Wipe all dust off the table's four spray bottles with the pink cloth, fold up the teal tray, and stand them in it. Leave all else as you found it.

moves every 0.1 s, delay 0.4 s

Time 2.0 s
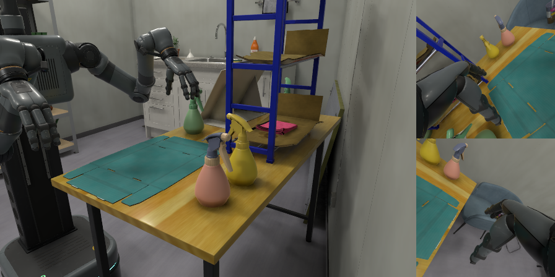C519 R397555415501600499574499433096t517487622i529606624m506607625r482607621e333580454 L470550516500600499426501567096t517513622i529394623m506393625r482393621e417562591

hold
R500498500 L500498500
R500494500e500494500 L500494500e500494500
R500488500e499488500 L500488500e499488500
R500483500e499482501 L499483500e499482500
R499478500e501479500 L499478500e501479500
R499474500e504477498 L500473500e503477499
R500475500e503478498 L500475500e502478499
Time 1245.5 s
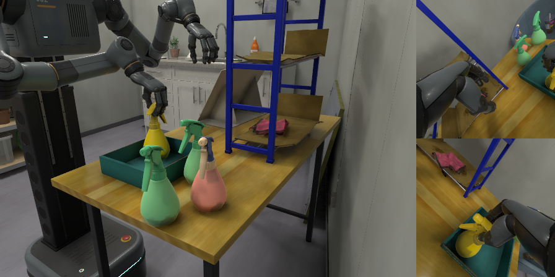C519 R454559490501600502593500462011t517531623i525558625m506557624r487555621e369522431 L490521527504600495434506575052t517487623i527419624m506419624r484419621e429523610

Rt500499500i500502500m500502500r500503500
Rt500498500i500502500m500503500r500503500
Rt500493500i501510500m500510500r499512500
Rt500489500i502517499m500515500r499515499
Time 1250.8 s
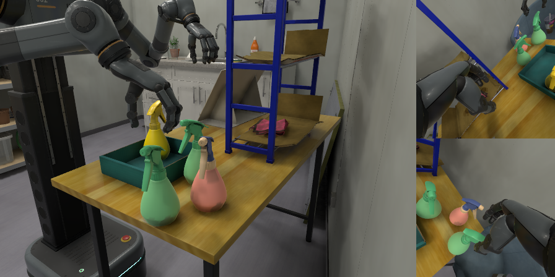C519 R469543397500600500599500484057t517509624i527582625m506583624r484584621e357507412 L490521527504600495434506575052t517487623i527419624m506419624r484419621e430523610

R499519500t500504500i500495500m500495500r500495500
R500516500t500504500i500495500m500495500r500495500e500502502
R500512500t500504500i500495500m500495500r500495500
R500508500t500504500i500495500m500495500r500495500
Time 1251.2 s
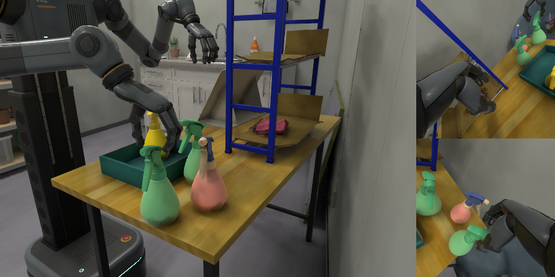C519 R470553396500600500598500483047t517514624i526577625m506578624r485578621e357510415 L490521527504600495434506575052t517487623i527419624m506419624r484419621e430523610

Rt500504500i500496500m500495500r500495500
R500501499t500505500i500495500m500495500r500495500
Rt500505500i500495500m500495500r500494500
Rt500505500i500495500m500495500r500494500
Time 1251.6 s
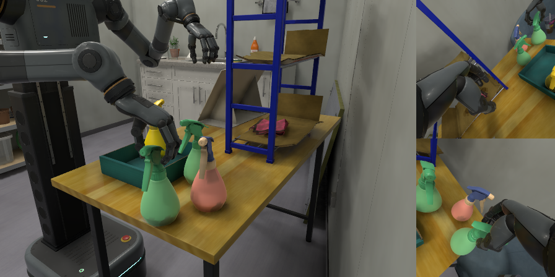C519 R470559396500600500598500482036t517518624i526571625m506571624r485572621e357512415 L490521527504600495434506575052t517487623i527419624m506419624r484419621e429523610

Rt500505500i500495500m500495500r501494500
Rt500505500i500495500m500495500r501494500
Rt500505500i500495500m500495500r501494500
Rt500505500i500495500m500495500r501494500
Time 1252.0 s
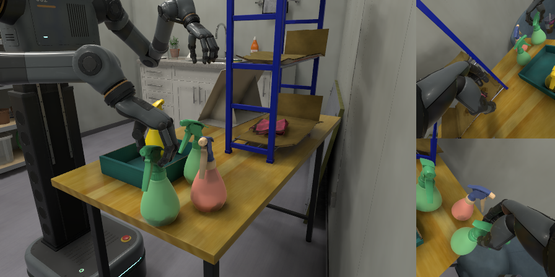C519 R470560396500600500598500482026t517523624i525565625m506566624r486566621e357512415 L490521527504600495434506575052t517487623i527419624m506419624r484419621e429523610

Rt500501500i500499500m500495500r501494500
Rm500495500r501494500
Rt501515496i499492497m500497498r500497499
Rt503529490i499485494m500495497r500496498
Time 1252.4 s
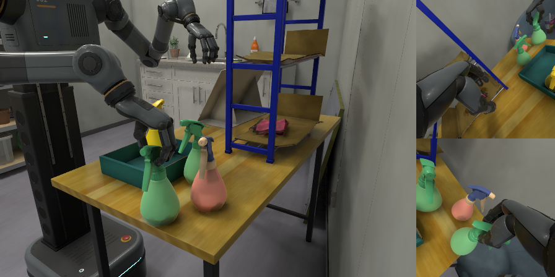C519 R470559396500600500598500482015t517528624i525560625m506560624r486559621e357512415 L490521527504600495434506575052t517487623i527419624m506419624r484419621e429523610

Rt504539483i498479491m500492495
Rt504536483r500495498
Rt504536484i498478491m500490495
hold
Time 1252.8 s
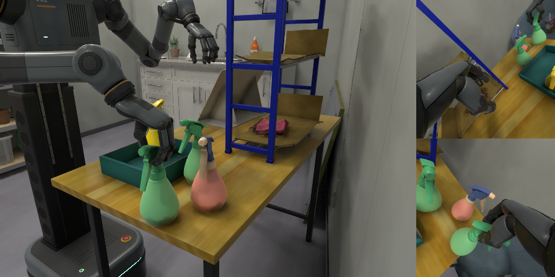C519 R470559396500600500598500482012t517530624i525559625m506557624r487554621e357512415 L490521527504600495434506575052t517487623i527419624m506419624r484419621e429523610

hold
hold
hold
hold
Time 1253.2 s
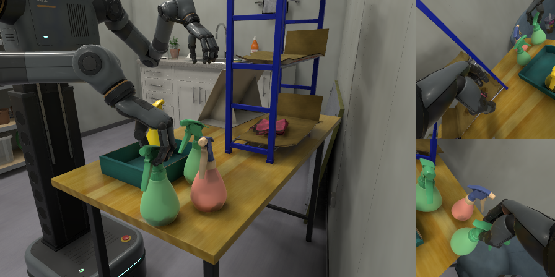C519 R470559396500600500598500482011t517531624i525559625m506557624r487555621e357512415 L490521527504600495434506575052t517487623i527419624m506419624r484419621e429523610

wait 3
R499490500
R499478500
R500464499
R500457502499501500500
R497462512497506498500
R493474524496513495500
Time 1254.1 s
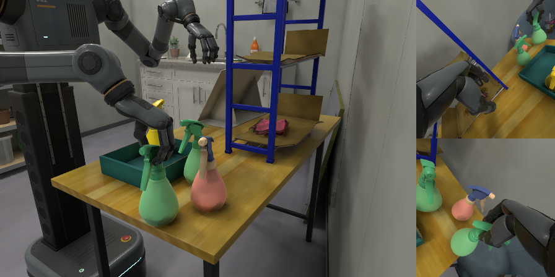C519 R470557396500600500598500482011t516531624i525559625m506557624r487555621e356510414 L490521527504600495434506575052t517487623i527419624m506419624r484419621e429523610

R487483538493522492500
R484488548491528489500
R484490553490529488500
R485491551490528489500
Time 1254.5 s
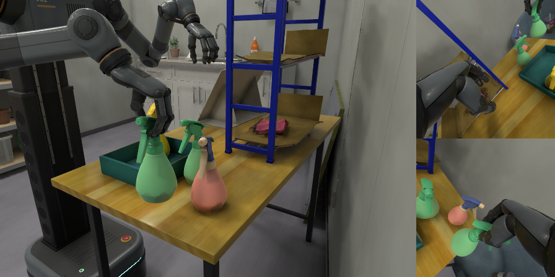C519 R469541399503600497597497476011t516531624i525559625m506557624r487555621e353509413 L490521527504600495434506575052t517487623i527419624m506419624r484419621e429523610

R485492549492526490500
R483495548494522492500e517518523
R479497545498513497500e512513518
R476500542503503502500e504511515
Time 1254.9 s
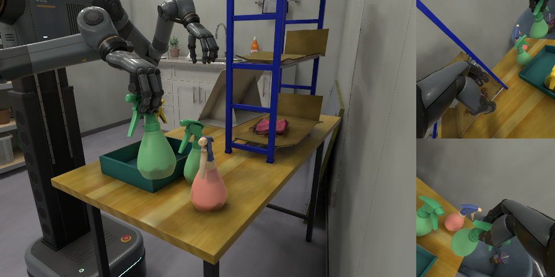C519 R462536418515597481578477442011t516531624i525559625m506557624r487555621e351521421 L490520527504600495434506575052t517487623i527419624m506419624r484419621e429523610

R473503539508494507500e493510510
R471506538511487510500e486509507
R470507536513484511500e483509505
R471507534513483512500e484508505
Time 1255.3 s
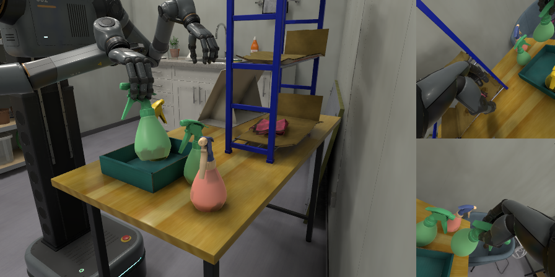C519 R454533437518594471558466426011t516531624i525559625m506557624r487555621e355527429 L490521527504600495434506575052t517487623i527419624m506419624r484419621e429523610

R477506528511486510500e488506505
R484504521508490507500
R491503511505494504500
R497501504
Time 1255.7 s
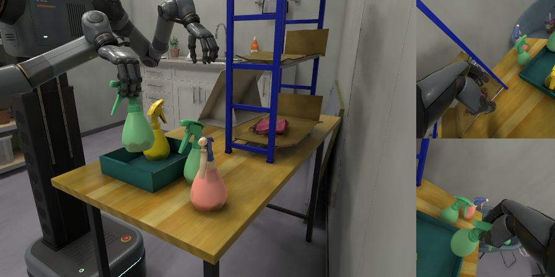C519 R441536454508599490574487434011t516531624i525559625m506557624r487555621e348531431 L490521527504600495434506575052t517487623i527419624m506419624r484419621e429523610

hold
hold
R500506500501498500500
R499513501501495498500
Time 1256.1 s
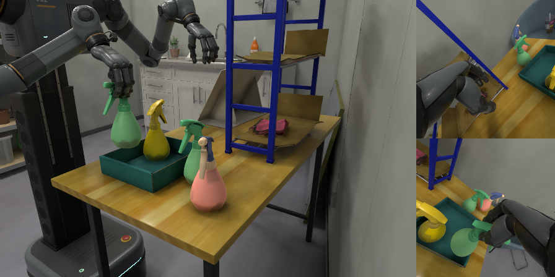C519 R435538461501600500583499444011t516531624i525559625m506557624r487555621e346532433 L490521527504600495434506575052t517487623i527419624m506419624r484419621e429523610

R499519501501494498500
R499521501501495498500
R499524501501497498500t506536484i498478490
R499525500
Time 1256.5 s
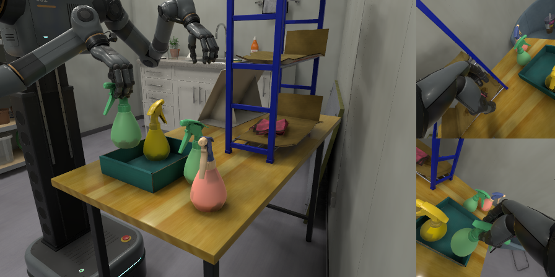C519 R435539462500600500584500445011t516531624i525559625m506557624r487555621e345532432 L490521527504600495434506575052t517487623i527419624m506419624r484419621e429523610

R500524500
R500521500
R500517500
R499513501
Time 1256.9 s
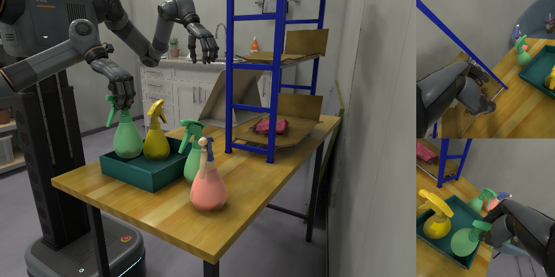C519 R435548462503600502587498451011t517531624i525559625m506557624r487555621e337533432 L490521527504600495434506575052t517487623i527419624m506419624r484419621e429523610

R500508500e498499498
R500505500
hold
R500501500
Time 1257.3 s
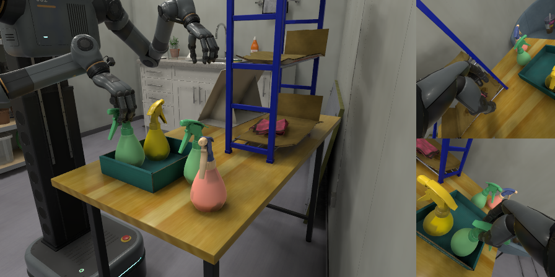C519 R435558462503600502587498451011t517531624i525559625m506557624r487554621e333533433 L490521527504600495434506575052t517487623i527419624m506419624r484419621e429523610

hold
hold
Rt502519494i499488496m500495498r500497499
Rt499500500i500499500m500499500r500499500
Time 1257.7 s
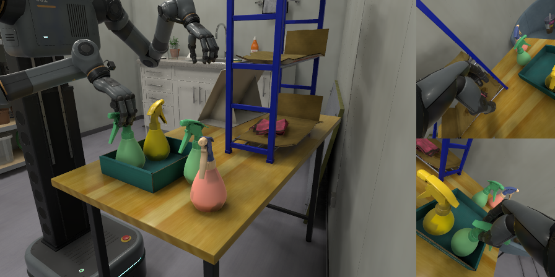C519 R435559462504600502587498451011t517531624i525559625m506557624r487554621e332533433 L490520527504600495434506575052t517487623i527419624m506419624r484419621e429523610

Rt500499500i500501500m500501500r500501500
Rt500499500i500502500m500502500r500502500
Rt500499500i500502500m500503500r500503500
Rt500498500i500503500m500503500r500503500
Rt500493499i501509499m500509500r499508499
Rt500490499i501513499m500514500r499512499
R500500500t500492500r499516500
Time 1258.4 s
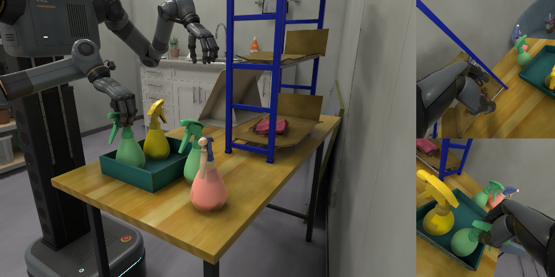C519 R435559462504600502587498451016t517528624i525561625m506559625r487556621e332533433 L490521527504600495434506575052t517487623i527419624m506419624r484419621e429523610

Rt500496500m500507500
hold
Rm500501500
R500497500
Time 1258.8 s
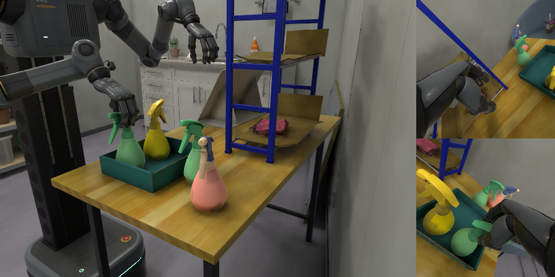C519 R435560462503600502587498451030t517522623i526569625m506567625r486563621e332533433 L490521527504600495434506575052t517487623i527419624m506419624r484419621e429523610

R500493500
R500486500t500501500
R500478500
R500473500
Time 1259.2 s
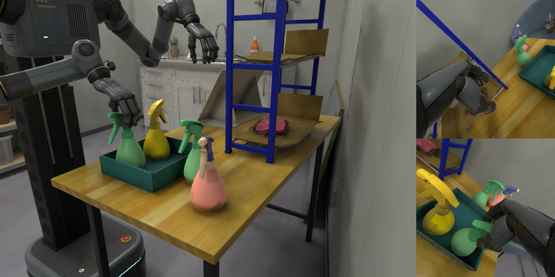C519 R435560462503600502587498451040t517518623i526575624m506574625r485575621e332533433 L490521527504600495434506575052t517487623i527419624m506419624r484419621e429523610

R500471500
R500476500
R500488500
R500497500
